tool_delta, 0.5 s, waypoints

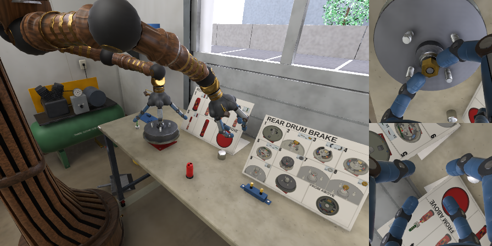R 232 431 773, 54 84 4, -63 38 68, 68, tips 0 -44 179, 44 0 178, 0 44 179, -43 0 178. L -135 511 986, 0 100 0, -11 0 99, 30, tips 0 25 163, 143 0 160, 0 -25 162, -144 0 159. Base. Camera 653, 0 47 88, 100 0 0

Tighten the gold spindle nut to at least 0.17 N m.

R500500500500500500501t500501500i500500500m500500500r500500500 L500500501499500389499t500500500i503500497m500500500r497500497 B500500500
